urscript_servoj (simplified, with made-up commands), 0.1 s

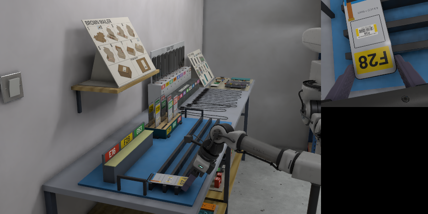R joints -78 78 88 123 111 71 -24, 735 82 40, 47 -17 -86, -34 -94 0, 71. Torso joints 580. Camera 894 1137 632, -6 -96 -28, -100 6 -1
servoj([-1.3697, 1.3612, 1.5309, 2.1390, 1.9431, 1.2330, -0.4244])
rq_move(90)
set_torso([0.580])

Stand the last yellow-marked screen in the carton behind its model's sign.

servoj([-1.3685, 1.3665, 1.5226, 2.1400, 1.9347, 1.2375, -0.4253])
rq_move(99)
